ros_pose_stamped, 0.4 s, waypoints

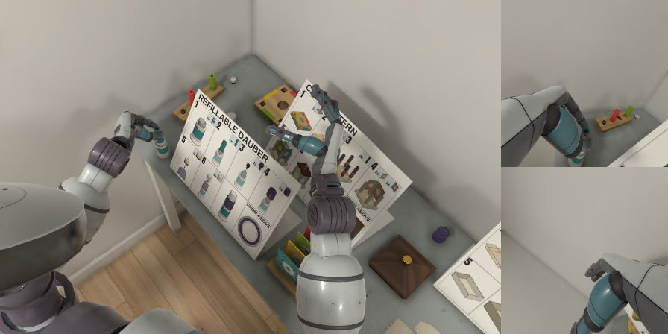R 662 -62 419, 24 97 7, 95 -25 17, 119, tips 21 -13 152, 30 130 154, 6 130 155. L 580 361 132, 66 -22 -71, -33 -95 -1, 4, tips 22 -39 153, 24 -74 155, 9 -55 79. Base. Camera 74 -327 1191, 44 29 -85, 55 -83 0
right_pose: {position: {x: 0.6617, y: -0.0623, z: 0.4190}, orientation: {x: -0.499, y: -0.464, z: -0.613, w: 0.400}}
right_gripper: {position: 0.1190}
right_thumb: {thumb_x: 0.0214, thumb_y: -0.0135, thumb_z: 0.1519}
right_index: {index_x: 0.0299, index_y: 0.1296, index_z: 0.1536}
right_middle: {middle_x: 0.0058, middle_y: 0.1302, middle_z: 0.1545}
left_pose: {position: {x: 0.5803, y: 0.3606, z: 0.1321}, orientation: {x: 0.913, y: -0.155, z: 0.374, w: 0.059}}
left_gripper: {position: 0.0045}
left_thumb: {thumb_x: 0.0216, thumb_y: -0.0394, thumb_z: 0.1527}
left_index: {index_x: 0.0243, index_y: -0.0737, index_z: 0.1547}
left_middle: {middle_x: 0.0087, middle_y: -0.0547, middle_z: 0.0790}
base: {forward: 0.0000, left: 0.0000, turn_left: 0.000}

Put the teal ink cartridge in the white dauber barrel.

right_pose: {position: {x: 0.6616, y: -0.0623, z: 0.4191}, orientation: {x: -0.499, y: -0.464, z: -0.613, w: 0.400}}
right_thumb: {thumb_x: 0.0213, thumb_y: -0.0134, thumb_z: 0.1520}
right_middle: {middle_x: 0.0057, middle_y: 0.1302, middle_z: 0.1545}
left_pose: {position: {x: 0.5794, y: 0.3604, z: 0.1014}, orientation: {x: 0.912, y: -0.154, z: 0.375, w: 0.059}}
left_gripper: {position: 0.0000}
left_thumb: {thumb_x: 0.0224, thumb_y: -0.0501, thumb_z: 0.1494}
left_index: {index_x: 0.0259, index_y: -0.0631, index_z: 0.1515}
left_middle: {middle_x: 0.0087, middle_y: -0.0547, middle_z: 0.0788}
base: {forward: 0.0001, left: 0.0000, turn_left: 0.000}
